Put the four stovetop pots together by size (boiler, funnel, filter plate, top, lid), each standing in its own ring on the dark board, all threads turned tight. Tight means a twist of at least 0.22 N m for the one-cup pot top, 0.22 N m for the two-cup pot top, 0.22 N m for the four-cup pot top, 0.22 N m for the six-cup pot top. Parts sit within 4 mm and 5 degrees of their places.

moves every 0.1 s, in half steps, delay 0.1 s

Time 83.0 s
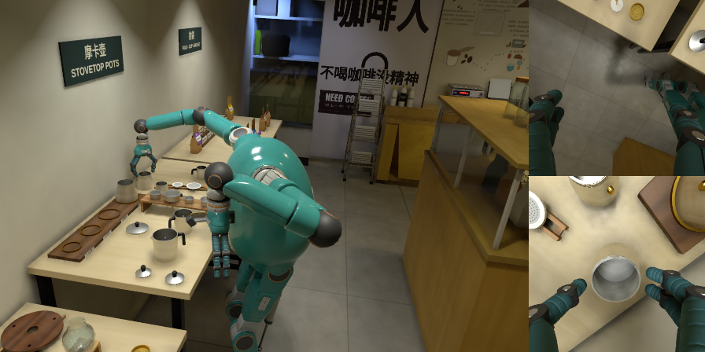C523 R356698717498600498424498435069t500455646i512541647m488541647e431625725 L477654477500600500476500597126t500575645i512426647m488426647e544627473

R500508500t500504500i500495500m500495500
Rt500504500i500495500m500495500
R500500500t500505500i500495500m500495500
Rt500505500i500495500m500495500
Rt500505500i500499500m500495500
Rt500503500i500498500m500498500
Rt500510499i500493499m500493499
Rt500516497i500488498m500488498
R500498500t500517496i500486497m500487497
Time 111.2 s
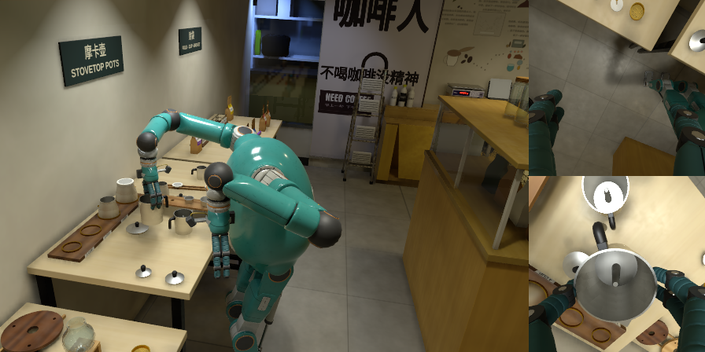C523 R397671598500600499561499421083t500448645i512548647m488548647e404614674 L477654477500600500476500597126t500575645i512426647m488426647e544627473

R444464585502458501500e514492567
R441472586502458501500e514498563
R439474585500458500500e518498560
R441482586501458498500e517504555
R440484587500458500500e520502550
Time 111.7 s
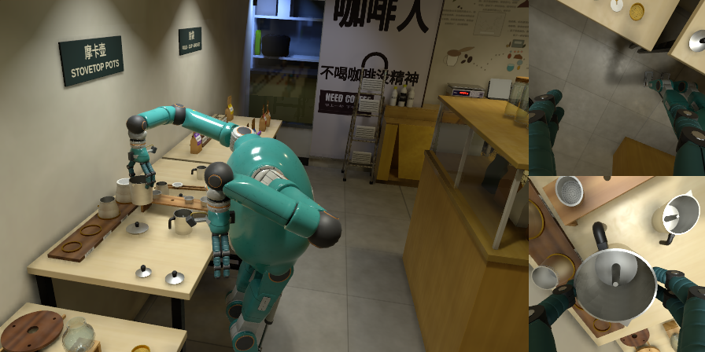C523 R381664621501600499587499450083t500448645i512548647m488548647e409614691 L477654477500600500476500597126t500575645i512426647m488426647e544628473

R440490587502458501500
R440492587502458501500
R439498589500458500500
R438498588500458500500
R439500589500458500500
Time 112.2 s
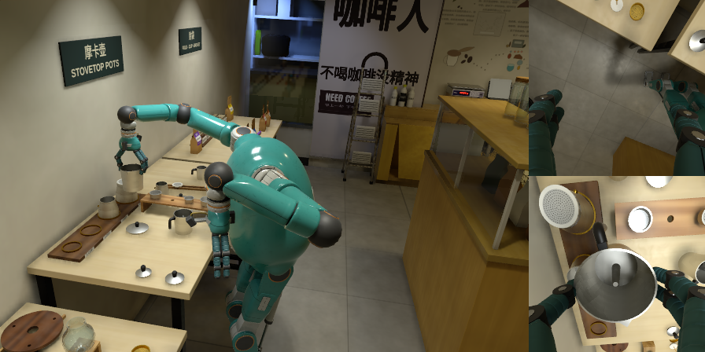C523 R364662645501600499599499487083t500448645i512548647m488548647e413616701 L477654477500600500476500597126t500575645i512426647m488426647e544627473

R440502587500460500500e508502517
R441506586500468500500e505502509
R444506578501478503500
R459504559501488503500
R476504535
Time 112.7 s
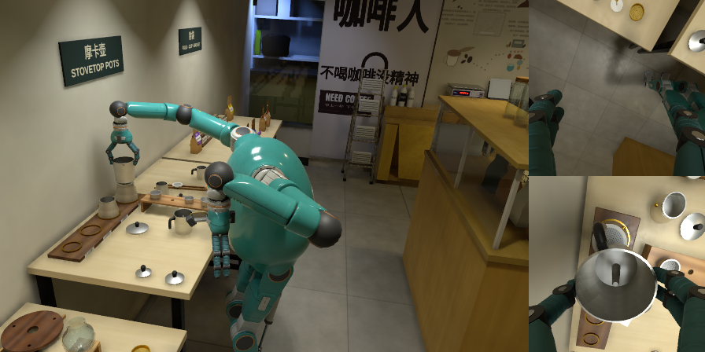C523 R349664666501600499599499512083t500448645i512548647m488548647e414618703 L477654477500600500476500597126t500575645i512426647m488426647e544627473

R489500515
hold
hold
R497514516
R495526531
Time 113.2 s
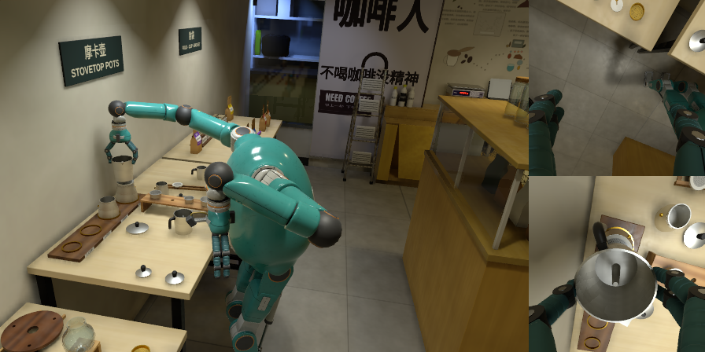C523 R348665669500600500599500512083t500448645i512548647m488548647e414619703 L477654477500600500476500597126t500575645i512426647m488426647e544627473

R497532527
R500528511
R500524500
R501516498
R501508498
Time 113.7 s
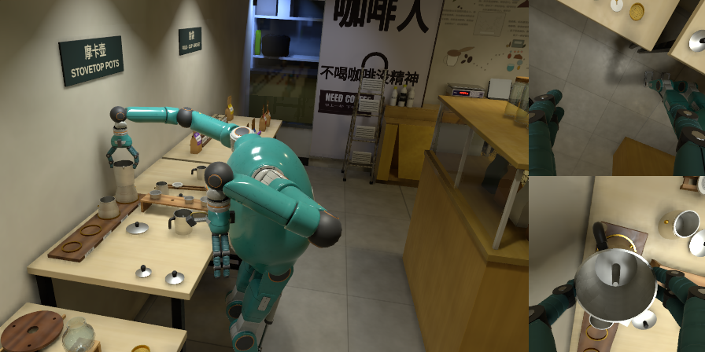C523 R347672673500600500599500512083t500448645i512548647m488548647e414622706 L477654477500600500476500597126t500575645i512426647m488426647e544627473

hold
hold
R500504500501506498500
R500506500501516498500
R500506500500540500500
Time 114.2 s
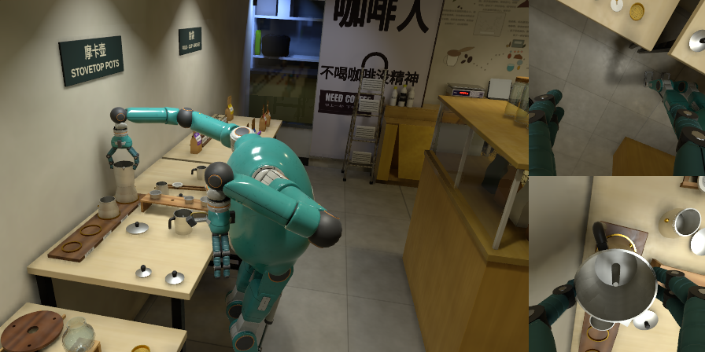C523 R347672673500600500600500507083t500448645i512548646m488548646e415622706 L477654477500600500476500597126t500575645i512426647m488426647e544627473

R498506499500568500500e500496500
R498506499501592498500
R498506499501606498500
R498506499500610500500
R498506499500612500500e500496500
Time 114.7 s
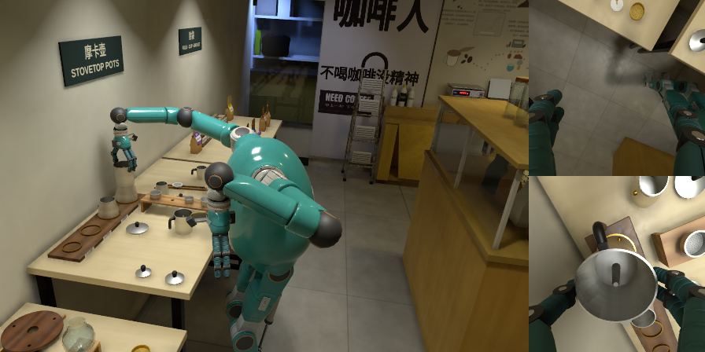C523 R347672672500600499573500432083t500448645i512548646m488548646e415621706 L477654477500600500476500597126t500575645i512426647m488426647e544627473

R496506498500614500500
R496506498500614500500
R496506500500612500500e499496497
R496506500502612501500
R496506500502612501500
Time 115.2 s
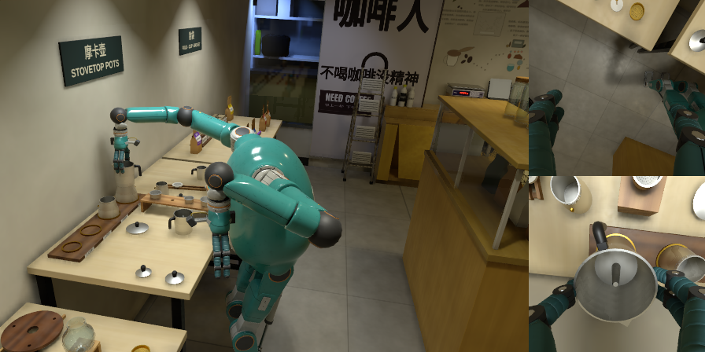C523 R347672672499600500478500402083t500448645i512548646m488548646e415620705 L477654477500600500476500597126t500575645i512426647m488426647e544627473

R497508501500612500500
R497508501500614500500e501496498
R497506503502614501500e499492497
R497506503502612501500
R497506503500612500500
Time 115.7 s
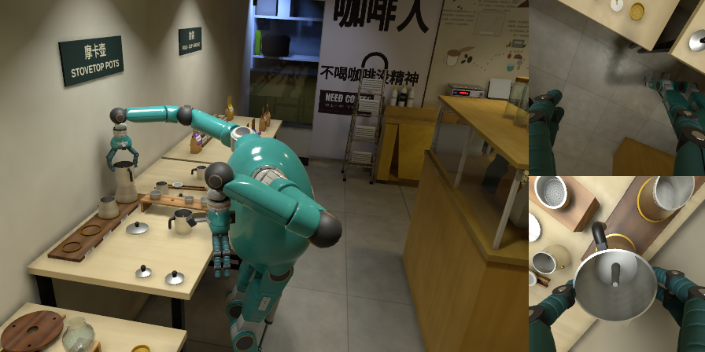C523 R347673672499600500405499468083t500447645i512547646m488547646e414619705 L477654477500600500476500597126t500575645i512426647m488426647e544628473

R497506503500612500500
R498506504502614501500e500494496
R499506502502614501500
R499506502502612501500
R499506502500612500500
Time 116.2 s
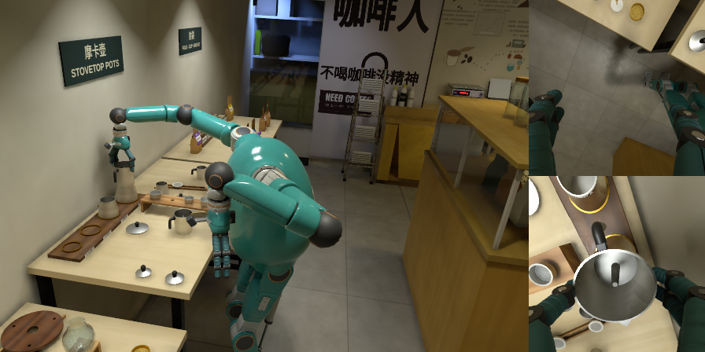C523 R347673673500600501425500566083t500447645i512547646m488547646e415618705 L477654477500600500476500597126t500575645i512426647m488426647e544627473

R499506502502612501500e500494500
R499506502502612501500
R499506502502612501500
R499506502502612501500e502494501
R500508500502610501500
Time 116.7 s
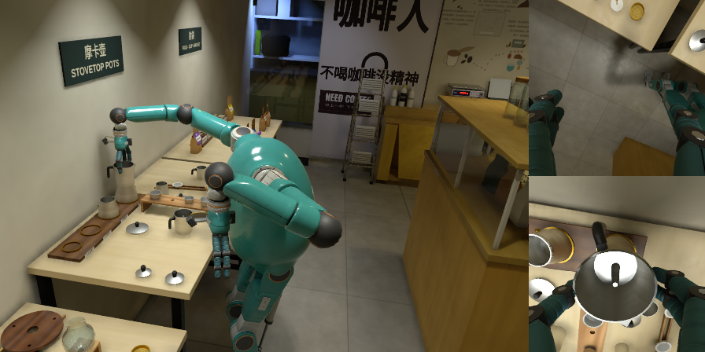C523 R347673673500600500518500598083t500447645i512547646m488547646e415617705 L477654477500600500476500597126t500575645i512426647m488426647e544628473

R500506500502596501500
R500506500503576499500
R499504502501548498500
R499500502501524498500
hold
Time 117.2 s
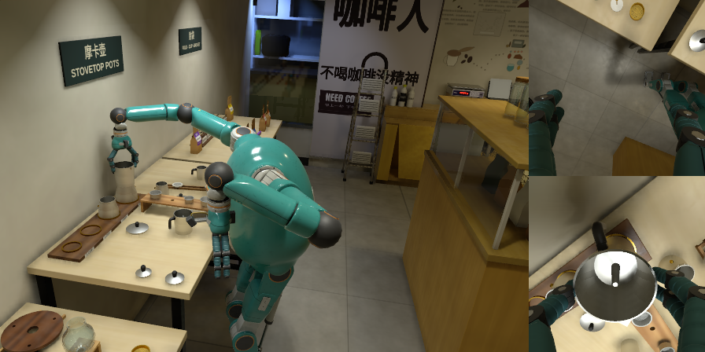C523 R347673673501600499569500572083t500448645i512547646m488547646e415616705 L477654477500600500476500597126t500575645i512426647m488426647e544628473

hold
R500502500t500521499i500484499m500484499
Rt500507500i500495500m500495500
Rt500499500i500501500m500501500
R500500500500498500500t500498500i500502500m500502500
R500490500500488500500t500497500i500503500m500503500
R497478501500472500500t500496500i500504500m500504500
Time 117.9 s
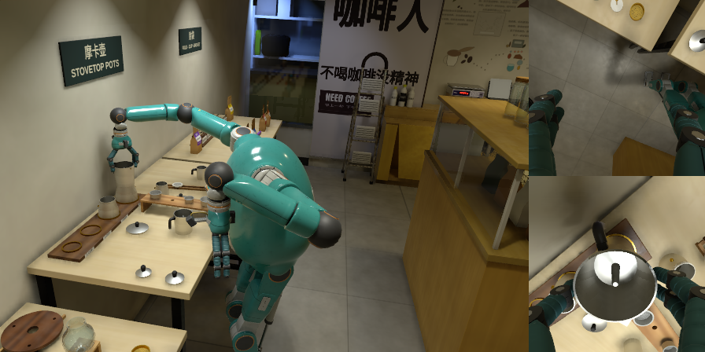C523 R347672673500600500567500574088t500445645i512550646m488550646e415616705 L477654477500600500476500597126t500575645i512426647m488426647e544628473

R498470499500440500500t500495500i500508500m500508500e500486491
R498472499501410498500t500497500i500506500m500506500e500488491
R498482499500396500500t500500501m500504500e498494495
R498500499501394498500i500501500e497504497
R497498501500394500500
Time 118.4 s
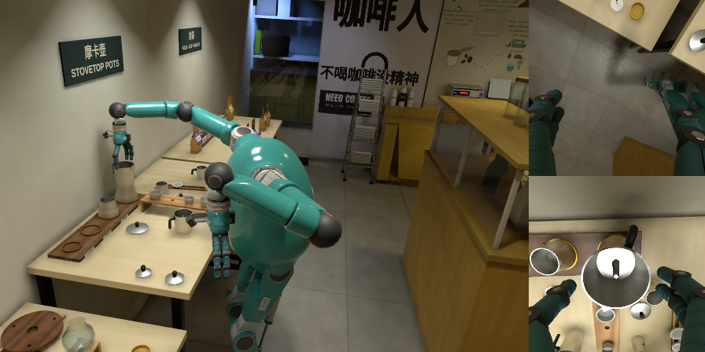C523 R347666673500600501496499600098t500442645i512557646m488557647e415614704 L477654477500600500476500597126t500575645i512426647m488426647e544627473

R498502499498394499500
R499502497498394499500
R498500499500392500500
R500500500501392498500e498500499
R501500498499394497500
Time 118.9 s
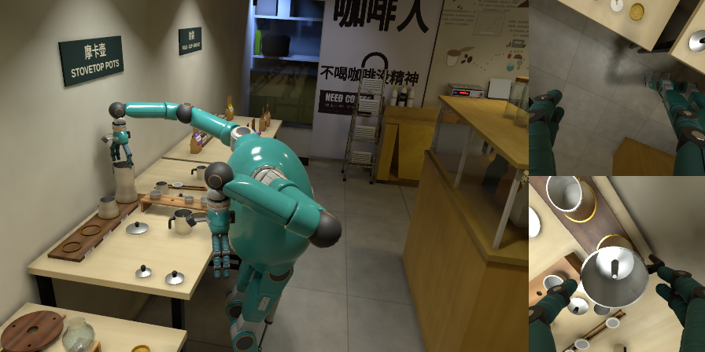C523 R346667673500600501414499551097t500442646i512557646m488557647e414616704 L477654477500600500476500597126t500575645i512426647m488426647e544627473

R499500497498394499500
R498500499500394500500
R501502498500394500500e502500501
R501502498498394499500
R501508498498394499500
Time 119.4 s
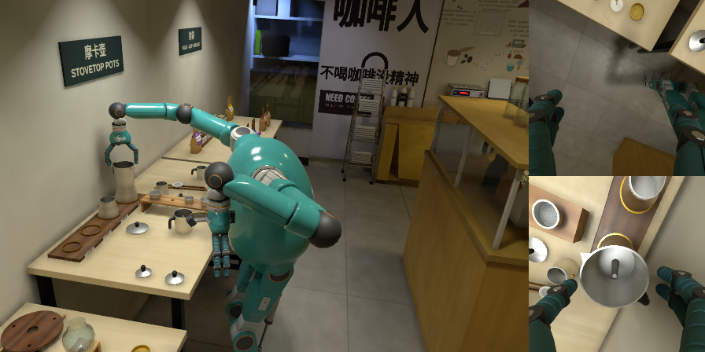C523 R346666672499600500410499457097t500442646i512557646m488557647e415617704 L477654477500600500476500597126t500575645i512426647m488426647e544627473

R501522498501400498500
R500530500500424500500
R500530500498452499500
R502520501500478500500
hold
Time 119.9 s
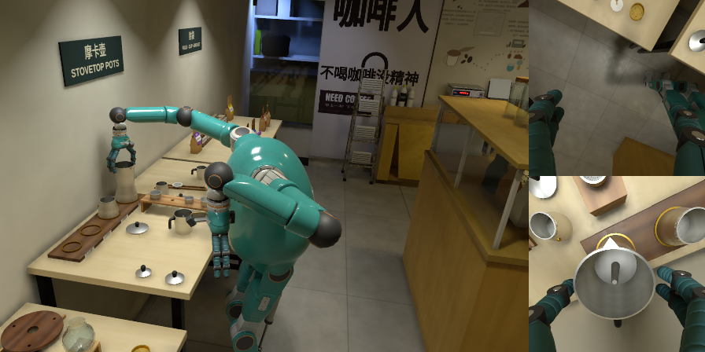C523 R347673672499600500450500414097t500442646i512557646m488557647e414621705 L477654477500600500476500597126t500575645i512426647m488426647e544627473

R500500500500500500500
hold
Rt500504500i500495500m500496500
Rt500505500m500495500
Ri500495500m500495500
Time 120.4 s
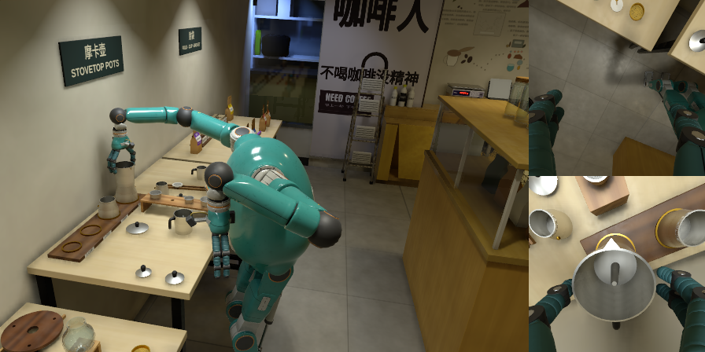C523 R347673672499600500450500414093t500444646i512554646m488554646e414621705 L477654477500600500476500597126t500575645i512426647m488426647e544627473

Rt500499500i500494500m500495500
Ri500495500m500495500
Ri500494500m500495500
Ri500495500m500495500
Ri500495500m500495500
Ri500500501m500495500
Rt500508500i500496500m500497500
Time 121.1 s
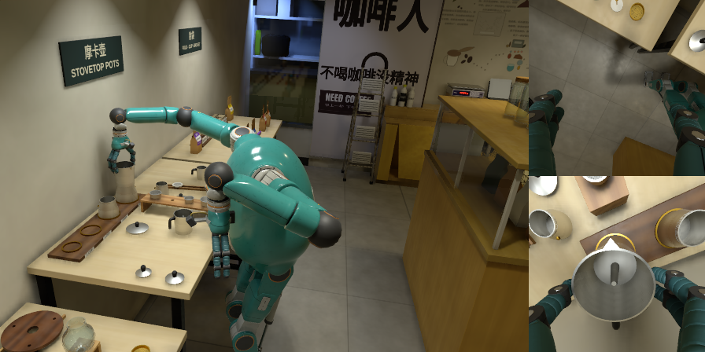C523 R346673672499600500450499414087t500442646i512547647m488546646e414621705 L477654477500600500476500597126t500575645i512426647m488426647e544627473

R502502501500502500500t500519500i500489500m500490500
R502504501500506500500t500528499i500481498m500483499
R500508500500516500500t500529498i500479498m500479498
R500508500500540500500t500529498i500477498m500477498e501494498
R499508502500564500500
R499508502500586500500
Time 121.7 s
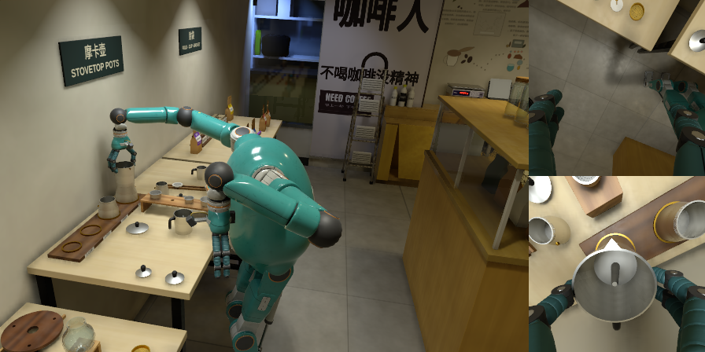C523 R347673672499600500433499426083t500446645i512546647m488546646e415620705 L477654477500600500476500597126t500575645i512426647m488426647e544627473

R499508502500600500500
R499508502500608500500
R499508502503608499500e499494497
R499508502503608499500e501492498
R501508503500608500500e501496503
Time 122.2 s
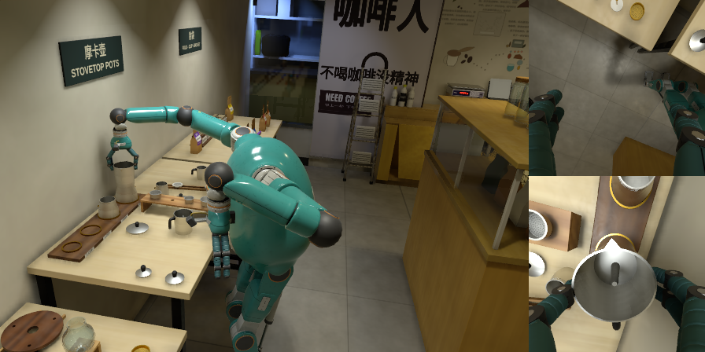C523 R346673673500600501400500510083t500446645i512546646m488546646e414619705 L477654477500600500476500597126t500575645i512426647m488426647e544627473

R501508503499608502500
R501508503502608501500
R501508503502608501500
R502508501502608501500
R502508501502608501500e502494501
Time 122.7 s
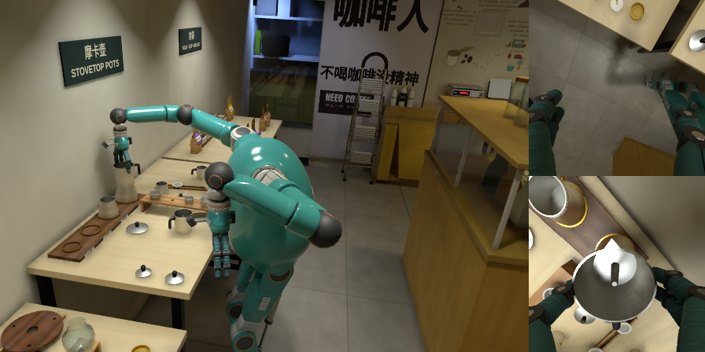C523 R347673673500600500453500589083t500446645i512546647m488546646e415618705 L477654477500600500476500597126t500575645i512426647m488426647e544628473

R502508501502608501500e503490499
R502508501502608501500e502494501
R502508501503604499500e502498501
R502508501503592499500e500498500
R502506501503574499500e502498501
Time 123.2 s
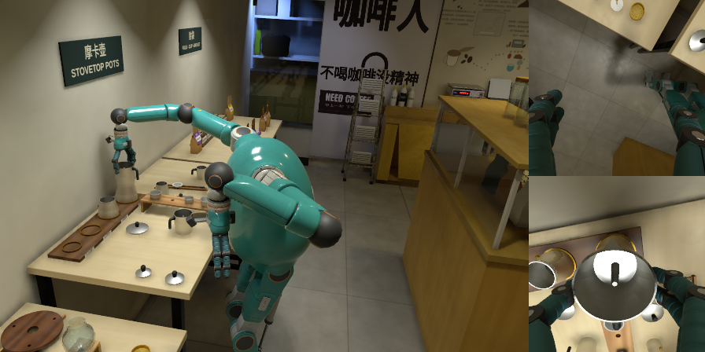C523 R348673673500600500546500589082t500446645i512546647m488546647e415616706 L477654477500600500476500597126t500575645i512426647m488426647e544628473

R502504501503546499500
R502502501501522498500
R502500501501508498500
hold
hold
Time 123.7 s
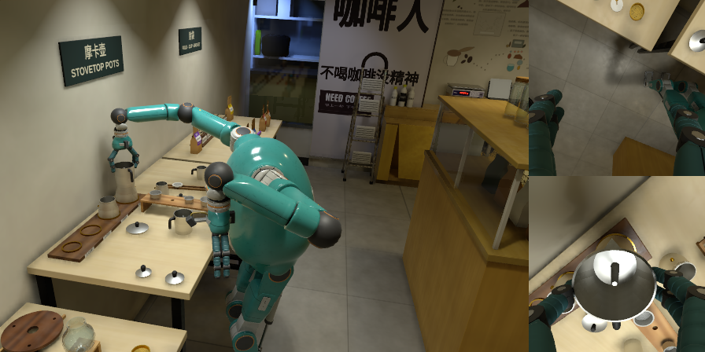C523 R348673673500600499570500571083t500446645i512546647m488546647e416616706 L477654477500600500476500597126t500575645i512426647m488426647e544628473

Rt500518500i500486499m500487499
Rt500503500i500498500m500498500
Rt500499500i500501500m500501500
R500500500501498498500t500498500i500503500m500503500
R500490500500486500500t500497500i500504500m500504500
R499478502500470500500t500496500i500507500m500508500
R499470502500436500500t500496500i500508500m500508500
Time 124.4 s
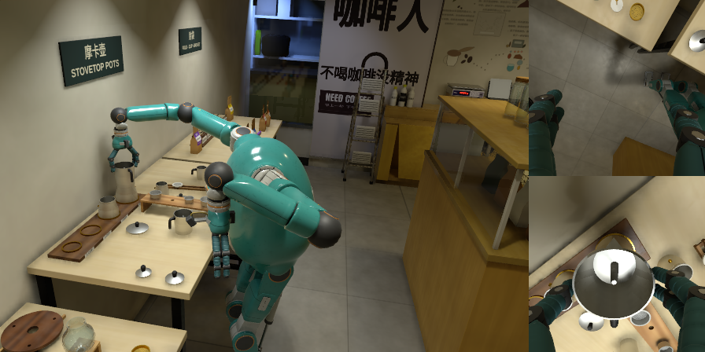C523 R348671674501600500562500578091t500442645i512550647m488550647e416615706 L477654477500600500476500597126t500575645i512426647m488426647e544628473

R498472499500404500500t500500501
R497484501500390500500e500494496
R497496501500388500500e499498497
R497500501498388499500t500502500
R497504501499388497500
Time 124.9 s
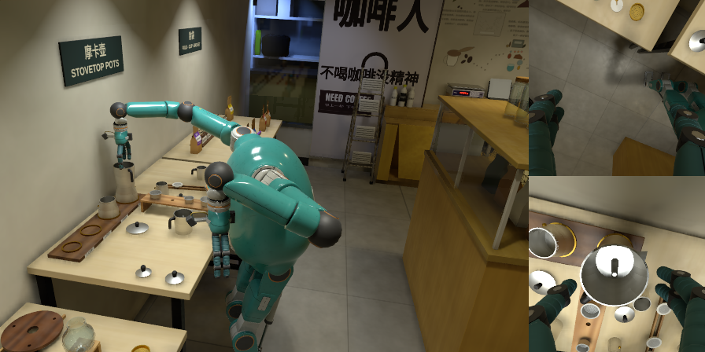C523 R347667674500600500470500596097t500442646i512556647m488556647e415615705 L477654477500600500476500597126t500575645i512426647m488426647e544627473

R497500501500388500500
R498500499500386500500e500500500
R498500499500386500500
R499500497498388499500
R499502497499388497500
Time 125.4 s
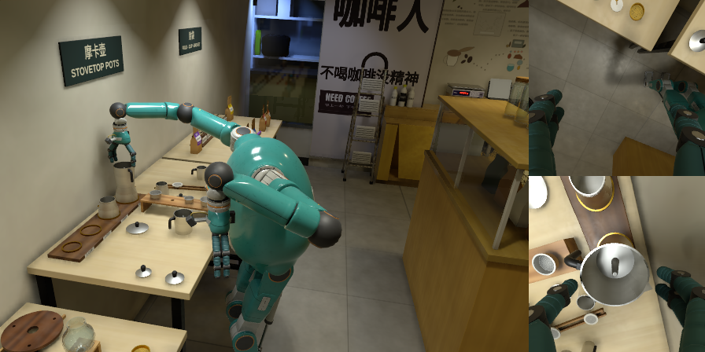C523 R347667673499600500402499522096t500443646i512556647m488556647e415617705 L477654477500600500476500597126t500575645i512426647m488426647e544627473

R498500499501388498500e499502497
R498500499500386500500
R501500498498386499500
R501502498498388499500
R501500498498388499500e500500500
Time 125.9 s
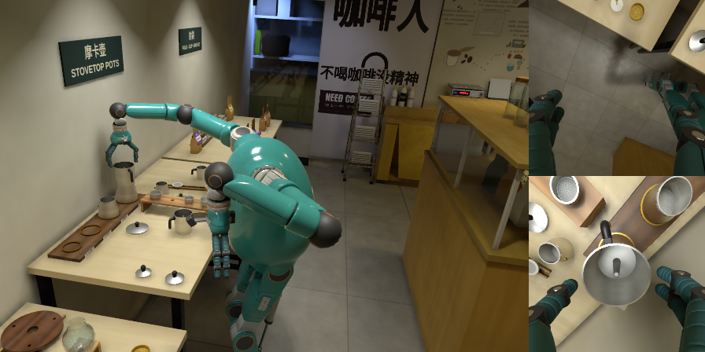C523 R347667673499600500432499427096t500443646i512556647m488556647e415618705 L477654477500600500476500597126t500575645i512426647m488426647e544627473

R502500496500388500500
R501500498500386500500
R503502499501386498500
R503500499501388498500e500500500
R503500499498388499500
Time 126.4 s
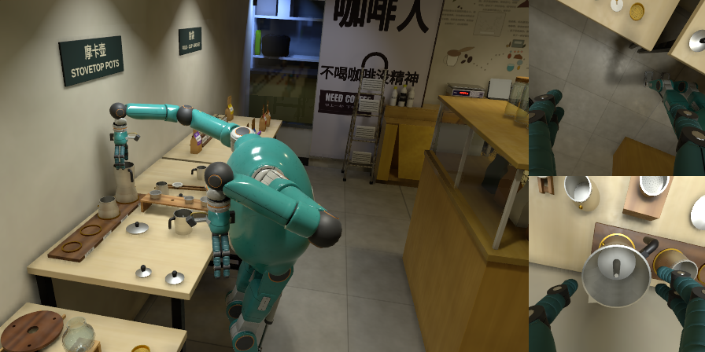C523 R347667672500600500529500404096t500443646i512556647m488556647e415619705 L477654477500600500476500597126t500575645i512426647m488426647e544627473

R502500501498388499500
R502500501500388500500
R502502501500386500500e500500500
R502510501498386499500
R501518503498392499500
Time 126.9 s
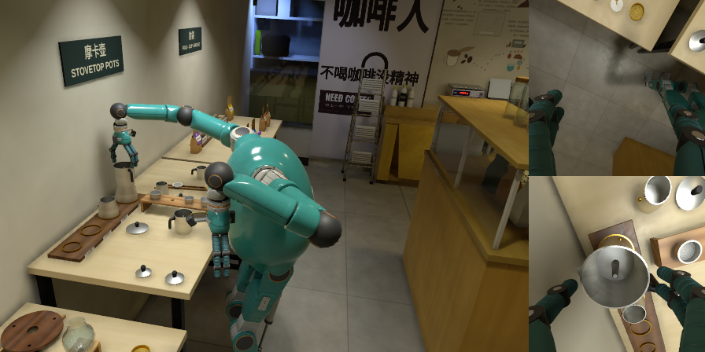C523 R348668673500600499597500477096t500443646i512556647m488556647e415620706 L477654477500600500476500597126t500575645i512426647m488426647e544627473

R501530503500418500500
R500530500500450500500
R500520500500476500500
hold
hold
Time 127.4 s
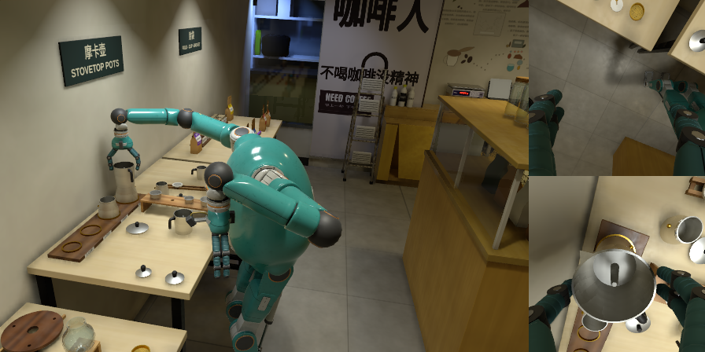C523 R348673673500600499598500521096t500443646i512556647m488556647e415623706 L477654477500600500476500597126t500575645i512426647m488426647e544627473

hold
Rt500504500i500496500m500496500
R500500500500502500500t500505500
Ri500496500m500495500
Rt500498500i500496500m500495500
Ri500496500m500495500
Rt500498500i500495500m500495500
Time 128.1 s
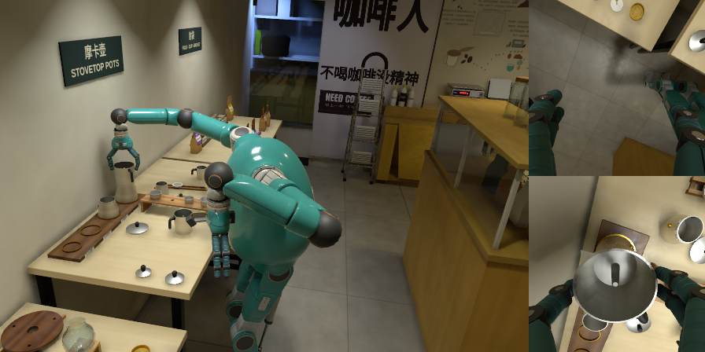C523 R348673673500600499598500520090t500444646i512552647m488550647e415623706 L477654477500600500476500597126t500575645i512426647m488426647e544627473

Ri500495500m500495500
Ri500495500m500495500
Ri500495500m500501500
Rt500508500i500497500m500497500
R498504499500506500500t500518500i500491500m500490500
R498508499500516500500t500527499i500483499m500481499
R500510500500542500500t500528498i500479498m500478498e500496500
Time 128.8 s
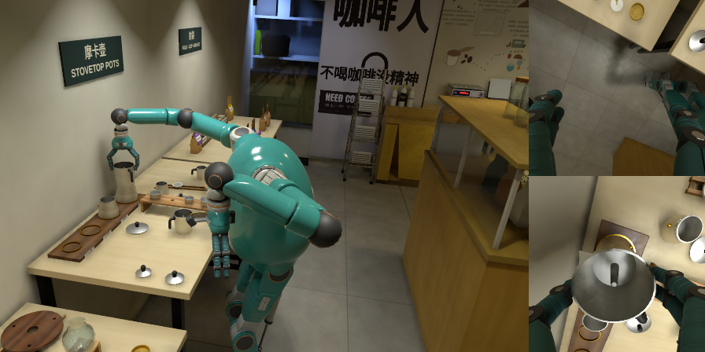C523 R348674673500600499599500516084t500446645i512547647m488547647e415623706 L477654477500600500476500597126t500575645i512426647m488426647e544627473

R501510498500572500500t500528498i500477498m500477498e500496500
R499512497501596498500
R499516497500612500500
R499518497502618501500e499500502
R497518497503618499500e498500499
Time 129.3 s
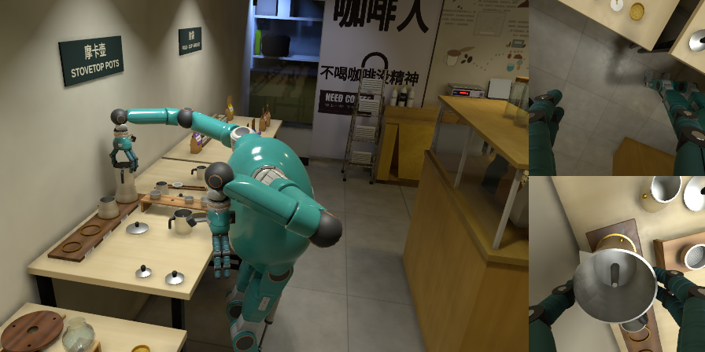C523 R348674672499600499581500442082t500447645i512547646m488546646e415622706 L477654477500600500476500597126t500575645i512426647m488426647e544627473

R496518498501618498500e496502498
R496518498500618500500t500529497i500479498m500479498e498504499
R496518500502620501500e499502497
R496518500503620499500e497502497
R496518500501618498500e497502497
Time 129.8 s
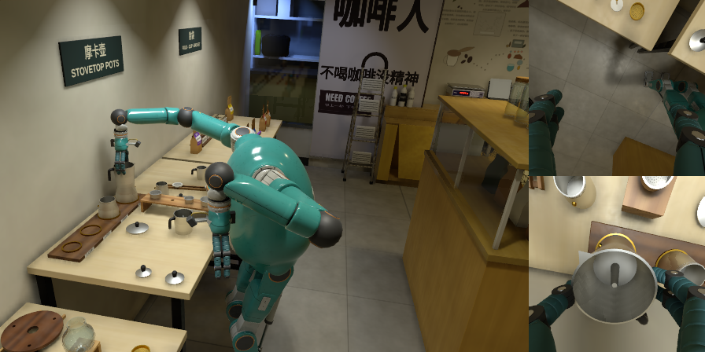C523 R347674672499600499486499401082t500447645i512546646m488546646e415621705 L477654477500600500476500597126t500575645i512426647m488426647e544627473

R495518502501618498500e499502497
R497518503502618501500
R497518503503620499500
R498518504501620498500
R498518504501616498500
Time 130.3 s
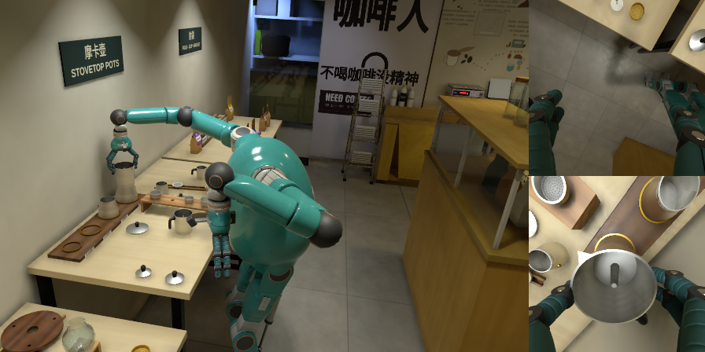C523 R346674673499600500406499466082t500446645i512546646m488546646e414621705 L477654477500600500476500597126t500575645i512426647m488426647e544627473

R498518504501598498500e500498500
R498518504503580499500
R499518502503562499500
R499518502501548498500
R499518502500540500500
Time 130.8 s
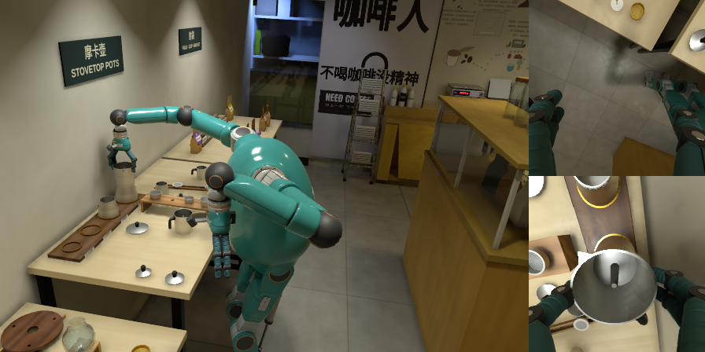C523 R346674673499600501409499541082t500447645i512546646m488546646e414620705 L477654477500600500476500597126t500575645i512426647m488426647e544628473

R499516502500536500500
R499516502501532498500
R499516502501530498500
R499516502501524498500
R497502501500496500500
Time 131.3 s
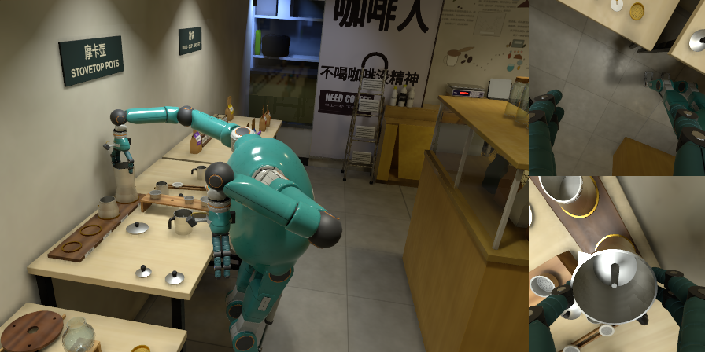C523 R347675673499600500424499565082t500447645i512546646m488546646e415620705 L477654477500600500476500597126t500575645i512426647m488426647e544628473

hold
hold
hold
hold
R500506500500506500500
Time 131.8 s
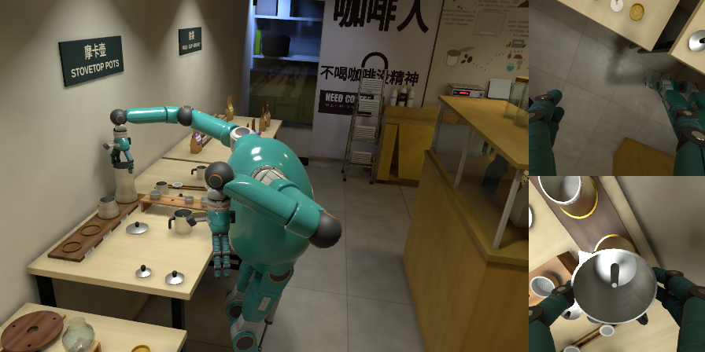C523 R346674673499600500422499562082t500447645i512546646m488546646e415620706 L477654477500600500476500597126t500575645i512426647m488426647e544628473

R500510500500512500500
R499516502500526500500
R499522502501536498500
R498522504501540498500
R497502501500486500500
